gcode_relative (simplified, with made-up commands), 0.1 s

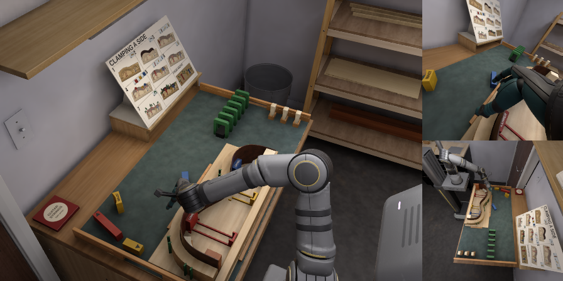R 518 -146 152, 46 9 -88, 20 -98 1, 45, tips 13 0 105, 12 79 106, 5 36 62. Base. Camera 90 465 1105, 31 -65 -69, -90 -44 1

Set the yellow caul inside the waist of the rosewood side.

G91 G1 X21.4 Y2.9 Z-5.5 A-0.2 B0.4 C4.0 S45.0
